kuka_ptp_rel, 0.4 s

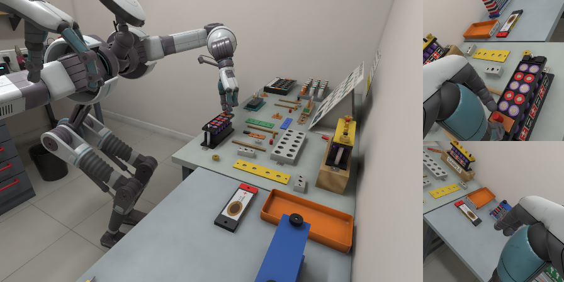R joints 147 111 -54 126 -72 102 -162, 341 -542 1161, 1 0 -100, 100 1 1, 119, tips 21 -14 152, 30 130 154, 6 130 155. L joints 139 47 -96 127 81 -54 30, 612 -1 910, -1 0 -100, -57 82 0, 9, tips 21 -37 153, 23 -79 155, 9 -54 90. Torso joints 269. Base. Camera 733 -971 1296, -16 86 -49, 98 20 2

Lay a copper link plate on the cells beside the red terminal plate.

R: PTP_REL {A1 -0.06, A2 -0.12, A3 0.02, A4 0.06, A5 -0.05, A6 0.01, A7 0.14}
L: PTP_REL {A1 1.42, A2 2.86, A3 0.96, A4 -3.72, A5 3.40, A6 -1.72, A7 -2.76}
L: GRIP(9.7)
L: SET_middle({middle_x 0.0, middle_y 0.1, middle_z 2.0})
